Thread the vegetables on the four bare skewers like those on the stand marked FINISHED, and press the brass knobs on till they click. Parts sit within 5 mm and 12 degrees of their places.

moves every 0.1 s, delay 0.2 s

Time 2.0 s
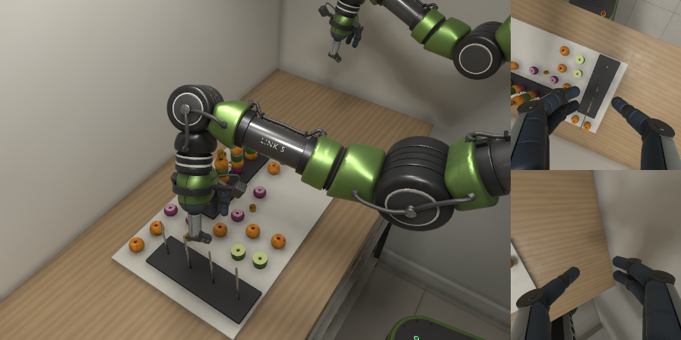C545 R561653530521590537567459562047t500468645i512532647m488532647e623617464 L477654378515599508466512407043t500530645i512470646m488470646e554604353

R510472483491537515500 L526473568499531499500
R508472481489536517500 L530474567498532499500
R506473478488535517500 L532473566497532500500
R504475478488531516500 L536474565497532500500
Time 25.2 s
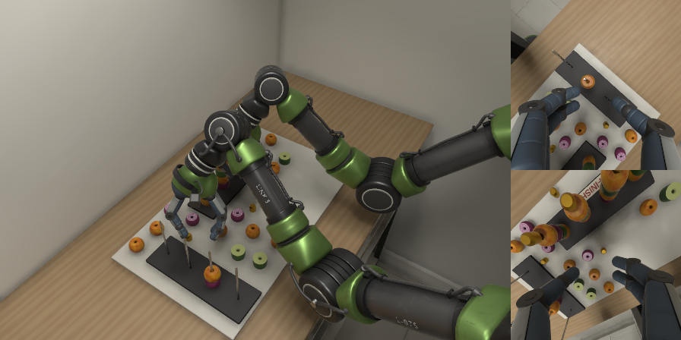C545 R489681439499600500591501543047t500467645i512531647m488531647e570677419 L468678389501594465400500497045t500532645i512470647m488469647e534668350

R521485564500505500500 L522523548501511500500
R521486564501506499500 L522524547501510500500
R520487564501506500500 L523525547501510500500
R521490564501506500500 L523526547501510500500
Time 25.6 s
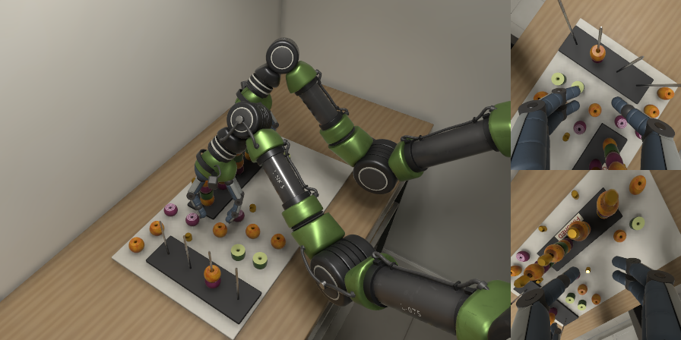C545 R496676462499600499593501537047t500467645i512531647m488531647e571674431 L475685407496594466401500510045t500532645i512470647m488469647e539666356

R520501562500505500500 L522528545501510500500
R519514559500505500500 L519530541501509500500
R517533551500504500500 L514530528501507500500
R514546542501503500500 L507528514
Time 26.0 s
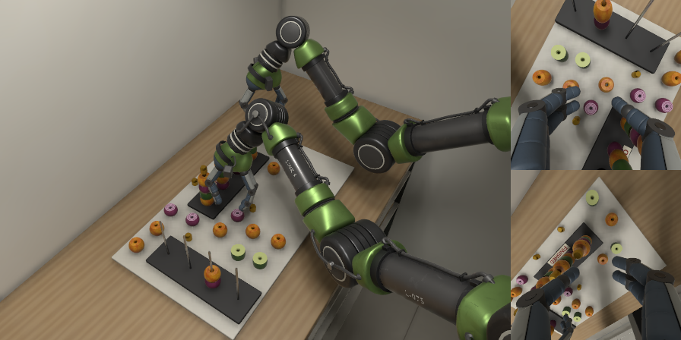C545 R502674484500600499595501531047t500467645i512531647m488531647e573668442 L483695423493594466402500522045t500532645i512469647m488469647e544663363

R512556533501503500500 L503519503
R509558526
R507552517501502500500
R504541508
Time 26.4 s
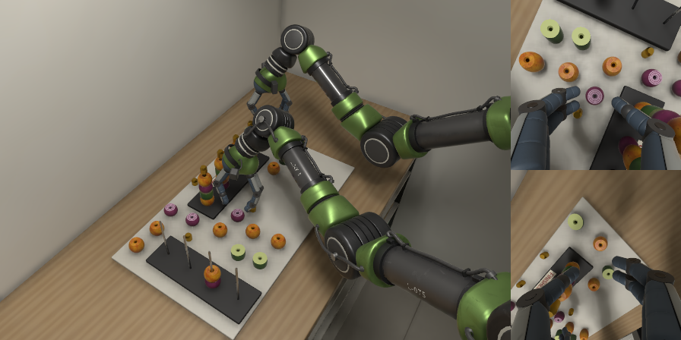C545 R507690499500600499596500527047t500467645i512531647m488531647e578669447 L485704429491594467404500526045t500532645i512469647m488469647e546661366

R502525501
L500499498
hold
hold
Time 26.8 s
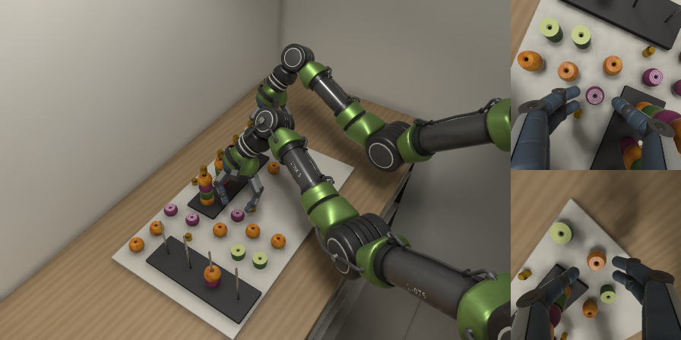C545 R508703503500600500597500526047t500467645i512531647m488531647e581672446 L485704429491594467404500526045t500532645i512469647m488469647e546661365

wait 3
R500499498 L500499498
R500498497 L500499497
hold
hold
R500499498
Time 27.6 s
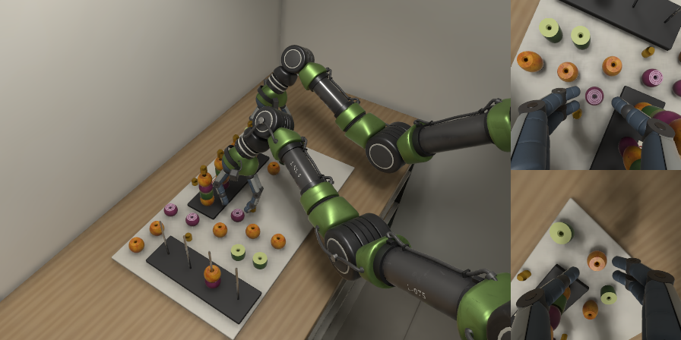C545 R508704503500600500597500526047t500467645i512531647m488531647e581672446 L485704429491594467404500526045t500532645i512469647m488469647e546661365

hold
hold
L501506498
L501513498t500496500i500504500m500504500
L501522497t500495500i500505500m500505500
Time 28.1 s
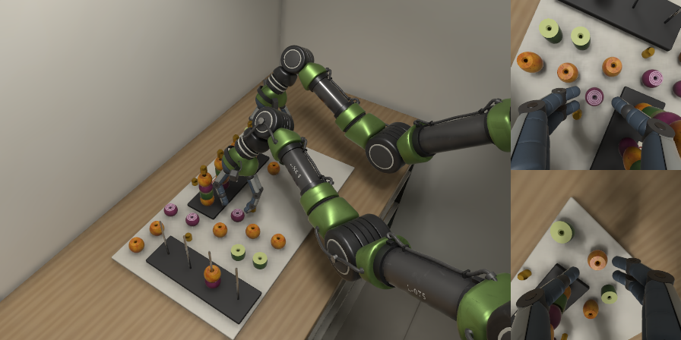C545 R507704502500600500597500526047t500467645i512531647m488531647e581672446 L485704429491594467404500526045t500532645i512469647m488469647e546661365

L501525498t500495500i500505500m500505500
L500521498t500495500i500505500m500505500
L500513499t500495500i500505500m500505500
Lt500495500i500505500m500505500
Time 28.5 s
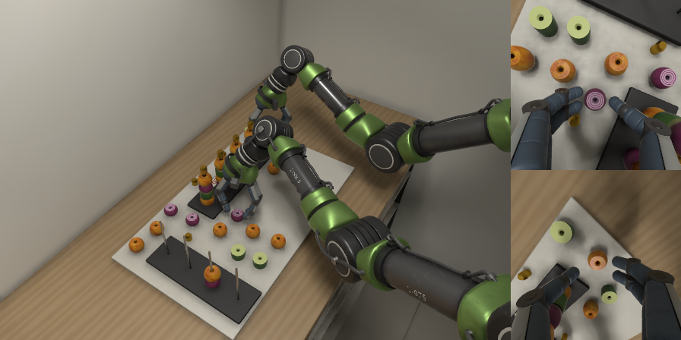C545 R507704502500600500597500526047t500467645i512531647m488531647e581672446 L485712428491594467404500526036t500527645i512474647m488474647e546662365

L501501498t500498500i500505500m500505500
L501500498t500501500i500505500m500500499
Li500505500
Lt500496499i500501499m500503499
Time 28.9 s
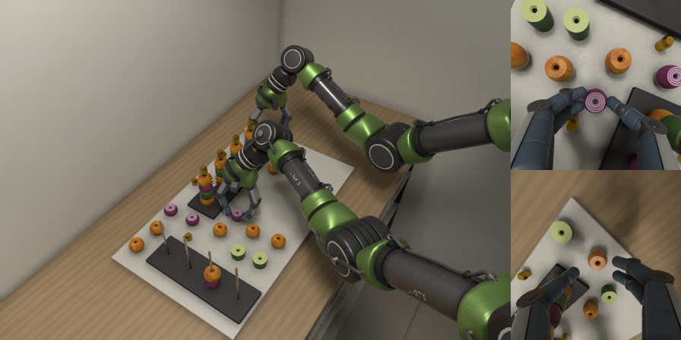C545 R507704502500600500597500526047t500467645i512531647m488531647e581672446 L485714429491594467404500526028t500524646i512479647m488477647e546662365

Lt500492498i500502499m500506499
L501494498m500505500
L500486497500499500500t500495498
L493475488500497500500t500495499i500503499m500505499
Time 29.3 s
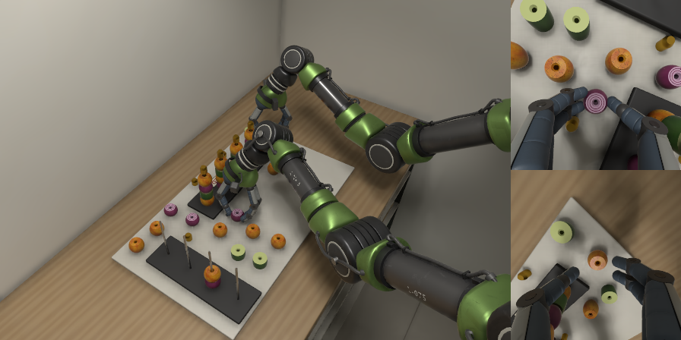C545 R507704502500600500597500526047t500467645i512531647m488531647e581672446 L485714429491594467404500526027t500523645i512480647m488477646e546662364

L485466478500494500500t500494498i500504498m500507498
L477460466500492500500t500494499
L472457459500490500500i500504499
L470456455500489500500t500493498i500504499
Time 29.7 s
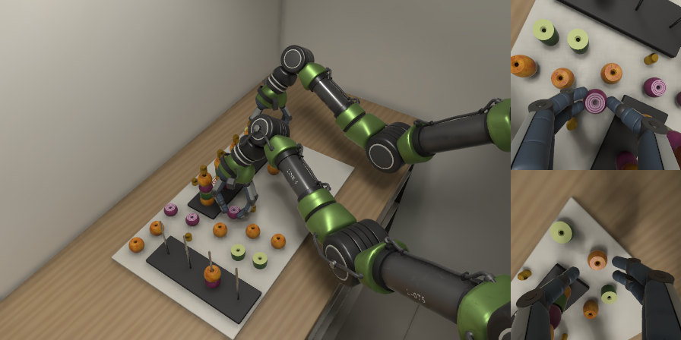C545 R507704502500600500597500526047t500467645i512531647m488531647e581672446 L482706424492594467403500522027t500523645i512480646m488477647e545663363

L469456454500488500500t500492498i500505499m500507498
L469457454499488500500i500506499m500508498
L468457453499488500500
L468457453499488500500
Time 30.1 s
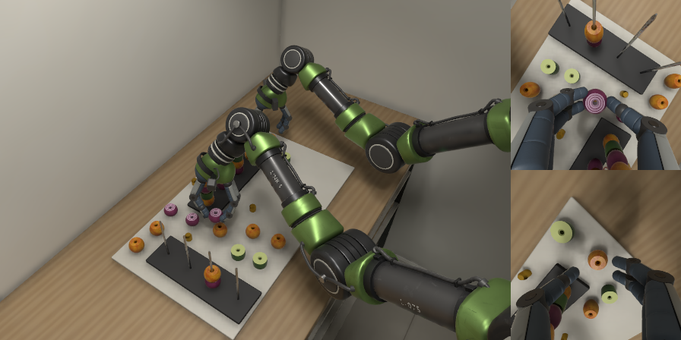C545 R507704502500600500597500526047t500467645i512531647m488531647e581672446 L472691409497594467400500509026t500522645i512480646m488478647e539664358

L469459455500489500500
L476472463500491500500
L484488474500494500500
L492499486
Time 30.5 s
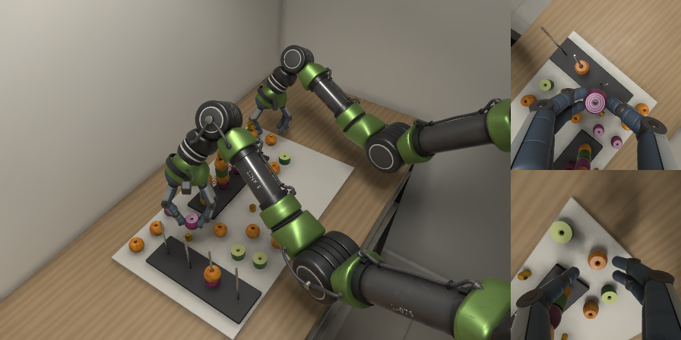C545 R507704502500600500597500526047t500467645i512531647m488531647e581672446 L461677394501594466400500496026t500522645i512481647m488478647e531662355

hold
hold
hold
hold
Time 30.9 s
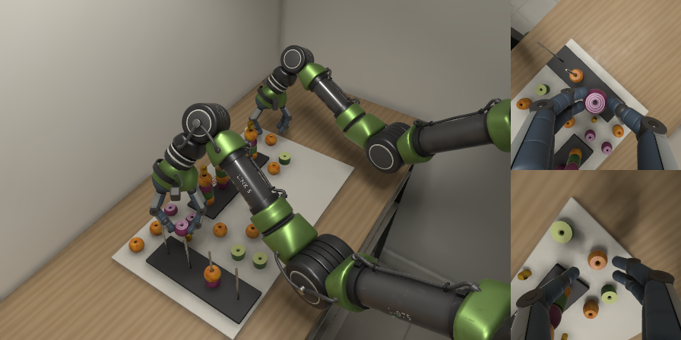C545 R507704502500600500597500526047t500467645i512531647m488531647e581672446 L458676389503594466400500492026t500522645i512481647m488478647e528661353

R501505499 L500503497
R501512499 L500509497
R501522499 L500521497
R500525499t500504500i500496500m500495500 L501532498
R500521499t500505500i500495500 L501544498
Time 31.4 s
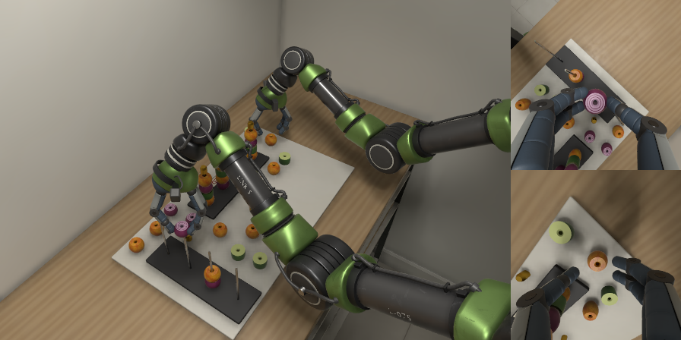C545 R507705502500600500597500526047t500467645i512531647m488531647e582673446 L458676389503594466400500492026t500522645i512481647m488478647e528662352

R500513499t500505500i500495500m500494500 L501552499
Rt500505500i500495500m500494500 L501558499
Rt500505500i500495500m500494500 L501557498
Rt500505500i500495500m500494500 L501548498i500505498m500509497
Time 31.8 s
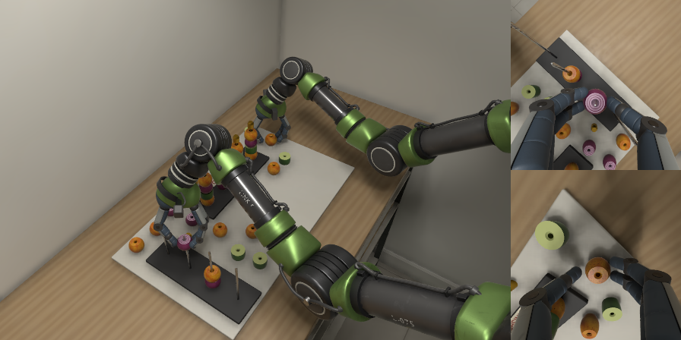C545 R507713503500600500597500525040t500471645i512528647m488528647e583674445 L458688389503594466400500492026t500522645i512481647m488478647e530666349

Rt500501500i500495500m500499500 L501536498t500494498i500504499m500507498
Rt500499500i500495500 L501522499t500498500i500501500m500502500
R501498498t500502500i500499500m500497499 L501511499t500501500i500499500m500499500
R501493498t500506498i500498499m500495498 L501502499500500500500t500502500i500498500m500498500
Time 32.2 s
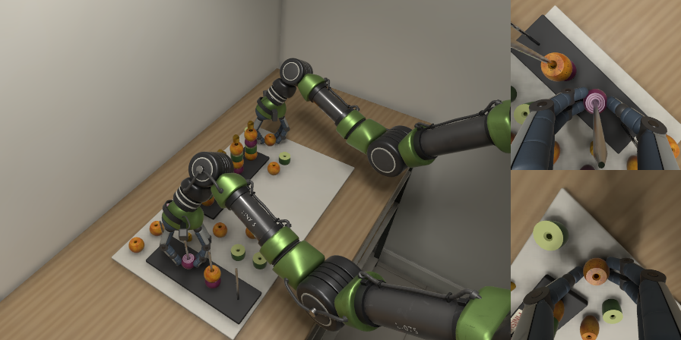C545 R507714503500600500597500526031t500475646i512522647m488523647e583674444 L458708389503594466400500492026t500522645i512481647m488478646e533670347

R501486498t500510497i500496498m500493498 L500493498t500503500i500496500m500497500
R499471496t500508498 L500480497t500504500i500495500m500496500
R498457493500499500500 L499467494t500507500i500491500m500493500
R495445487 L495458483500499500500m500495500
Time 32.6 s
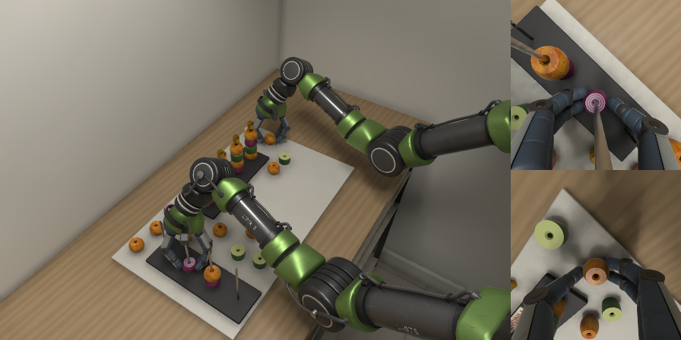C545 R508713502500600500597500526030t500475646i512522647m488522647e583674445 L458711389503594466400500492030t500525646i512479647m488476647e533670347

R492440481500498500500 L491454471500498500500t500502500i500496500m500498500
R490438476500498500500 L487457459500497500500t500502500i500497500m500498500
R488437473500498500500t500508498 L485461452500497500500i500498500
R486442467500497500500i500495499m500493498 L484466447500497500500
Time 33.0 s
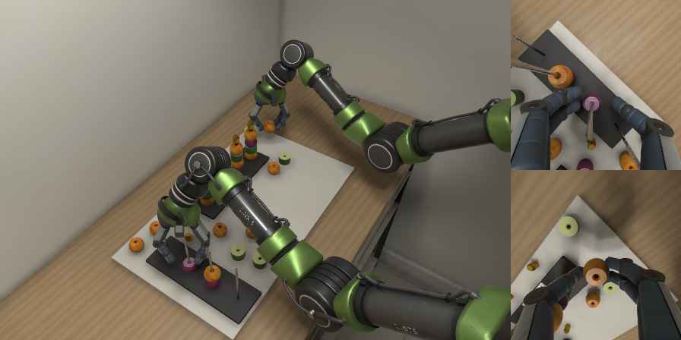C545 R506696499500600500596500527029t500476645i512521646m488522647e580671445 L457698384503594466400500491043t500531646i512471647m488470647e531670346

R483448461500497500500 L484470445499497500500
R480461452500496499500m500492498 L483472444499497500500
R477473445500495499500 L483473444499497500500
R474486440499494500500 L482473444500497500500
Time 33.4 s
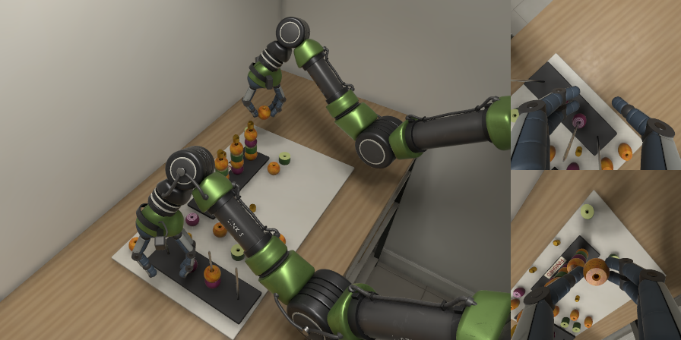C545 R501676489499600501595501530029t500476645i512521646m488522647e573667445 L451686367504594467401500487046t500532646i512469647m488469647e527671339

R473493438499495500500t500509497i500494498 L483474446500497500500
R473498438499495500500 L486481455500497500500
R473499438500495500500 L490488467
R473500438500494500500 L495495481
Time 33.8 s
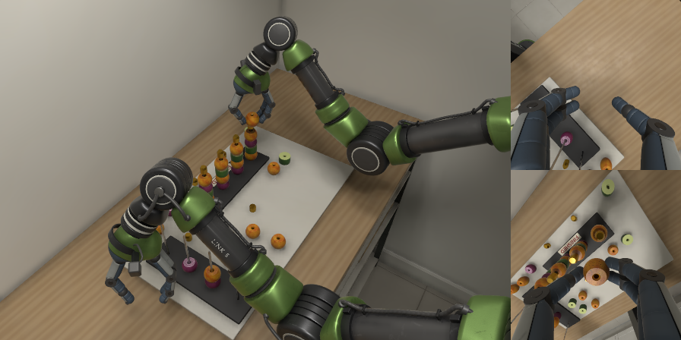C545 R493669469500600500594500535028t500476645i512521646m488522647e567666437 L446677348506594467401500484046t500532646i512469647m488469647e522671332

R473499438500494500500
R473499438499494500500
R473499438499495501500
R473499438500495501500
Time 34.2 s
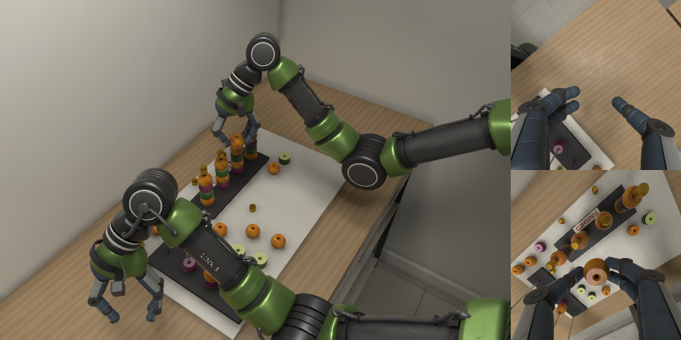C545 R485669450500600500591500541028t500476645i512521646m488523647e562667427 L443674340506594467402500482046t500532646i512469647m488469647e520671329

R473499438500495501500
R473499438500494500500
R473499438500494500500
R473499439500495500500
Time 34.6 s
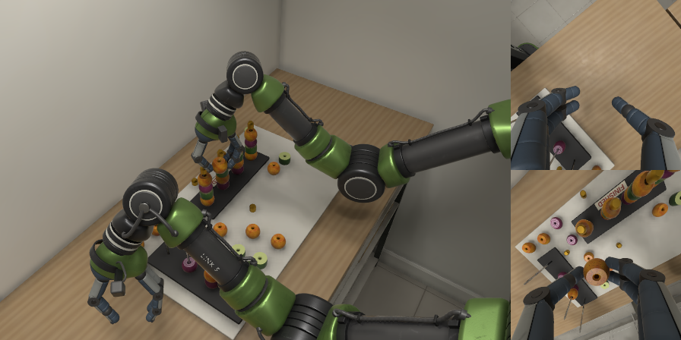C545 R474669426500600500588500547028t500476645i512521646m488523647e557666416 L443674340506594466402500482046t500532646i512469647m488469647e520671329

R473500439500495501500
R473500439500495501500
R475503441499495501500
R482511457499496501500
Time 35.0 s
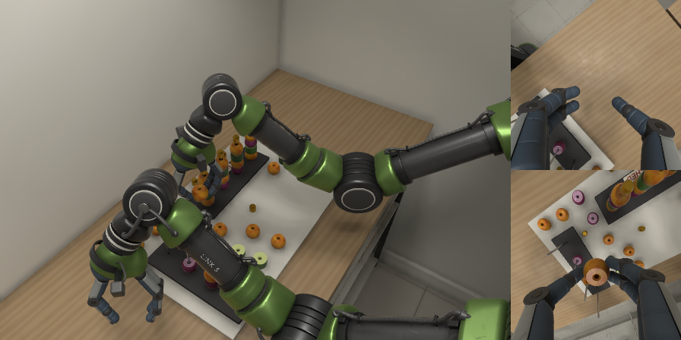C545 R465669405500600500585500553028t500476645i512521646m488523647e551662406 L443674340506594466402500482046t500532646i512469647m488469647e520671329

R490519475
R497516491
R500509498
hold
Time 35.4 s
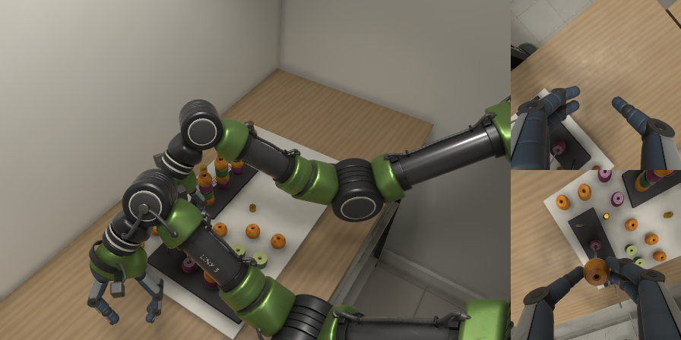C545 R458673388500600500582500557028t500476645i512521646m488523647e549658398 L443674339506594466402500482046t500532646i512469647m488469647e520671329

R502500500
hold
hold
hold
R502499501 L502499501
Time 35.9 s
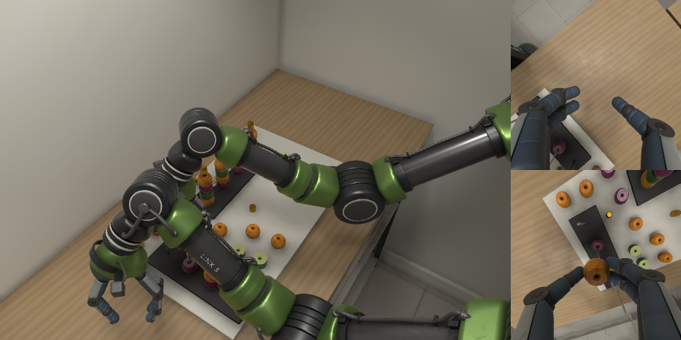C545 R457675388499600500582501557028t500476645i512521646m488523647e549659398 L443674339506594466402500482046t500532646i512469647m488469647e520671329

R503499502 L502499502
hold
hold
hold
hold
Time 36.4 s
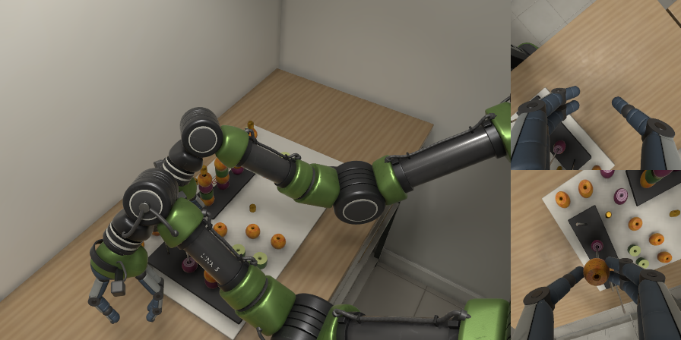C545 R458675388499600499582501557028t500476645i512521646m488523647e550660398 L443674340506594466402500482046t500532646i512469647m488469647e520671329

R502503501501500500500
R502508502
R502518502
R502527501
R501536500
R502543500
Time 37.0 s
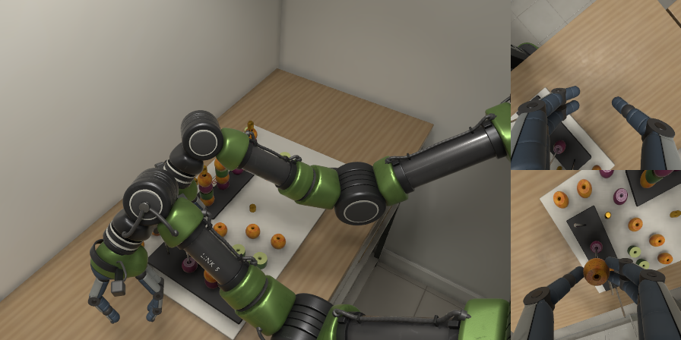C545 R458678388500600500582500557028t500476645i512521646m488523647e550661398 L443674340506594466402500482046t500532646i512469647m488469647e520671329

R501546500
R502546500
R501539500500500500500
R502530500t500506499i500495499m500493499
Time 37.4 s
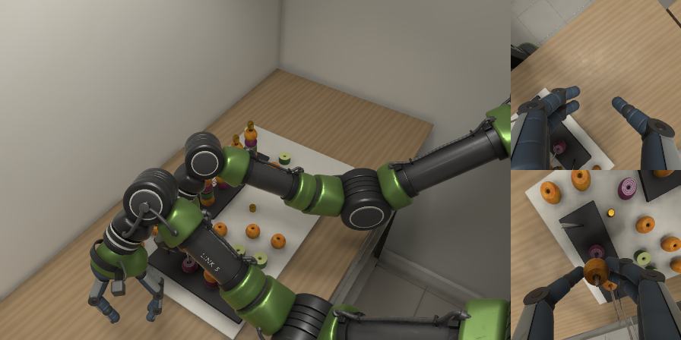C545 R458692388500600500582500557028t500476645i512521646m488523647e554666398 L443674340506594466402500482046t500532646i512469647m488469647e520671329

R501517500t500502500i500498500m500498500
R501509500t500499500i500501500m500501500
R501501500t500498500i500502500m500502500
R502493501t500497500i500504500m500503500
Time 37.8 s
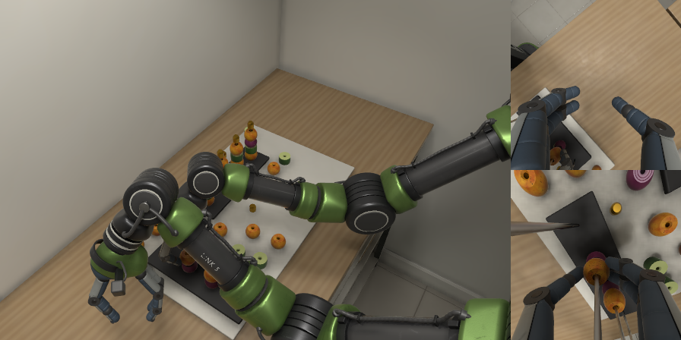C545 R458704388500600500582500557029t500476645i512521647m488523647e557669398 L443674340506594466402500482046t500532646i512469647m488469647e520671329

R502478502t500496500i500505500m500504500
R503465507t500495500i500507500m500507500 L503499502
R507459522500502500500t500496500m500505499 L507500512500501500500
R513459539500503500500t500497500i500504500 L513501526500502500500
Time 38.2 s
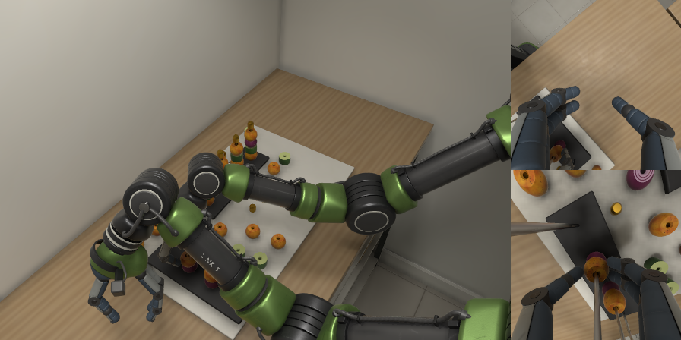C545 R458702389500600500582500557035t500473646i512525647m488526647e557668398 L443674340506594466402500482046t500532646i512469647m488469647e520671329

R517464553500504500500 L519503542500504500500
R519468560500505500500 L524503554500506500500
R520471562500505500500 L527504561500507500500
R519472562500505500500 L528504562500506500500
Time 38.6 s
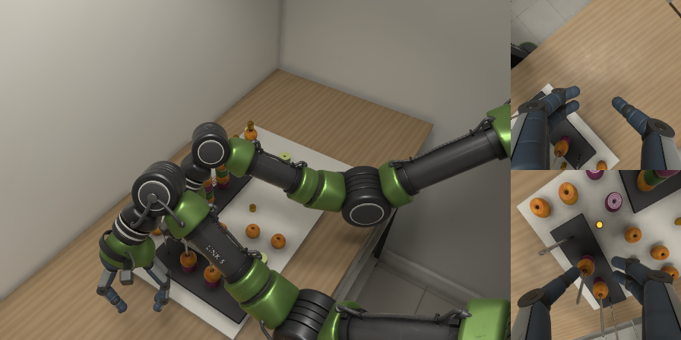C545 R461689399499600501584500555045t500469646i512530647m488530646e555667403 L446674347506594466401500484046t500532646i512469647m488469647e522671332

R519473561500505499500 L528504561500506500500
R519474561500505499500 L528504561500506500500
R520476562500505499500 L528506561500506500500
R520478563500505500500 L527509560500506500500
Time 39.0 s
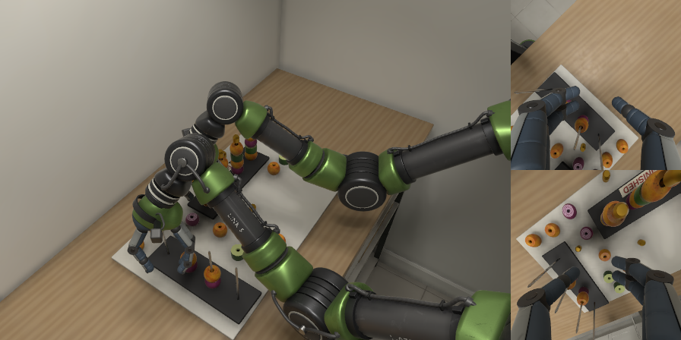C545 R466679421499600500587500550045t500468646i512531647m488531646e556666413 L454676368503594466400500492046t500532646i512469647m488469647e527669342

R520484564500505500500 L527516558501506500500
R520490565500505500500 L525522556501506500500
R520495565500506500500 L524530553501506500500
R520497565501506500500 L523535550501506500500
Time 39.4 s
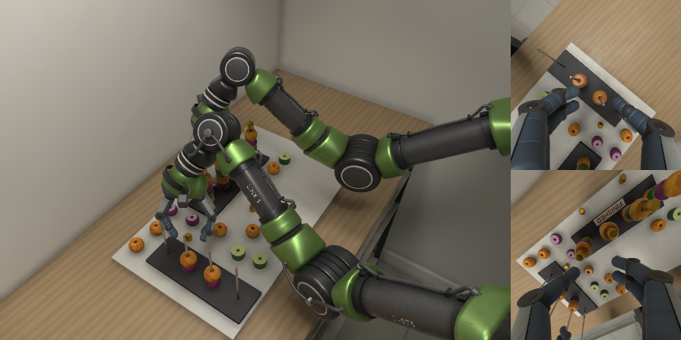C545 R472672443500600500590500544045t500468646i512531647m488531646e557663424 L463679390500594465400500499046t500532646i512469647m488469647e532666351

R520499565501506500500 L522539548501505500500
R520500565501505500500 L521541544501505500500
R520505564500505500500 L515539530
R520511563500505500500 L508534515
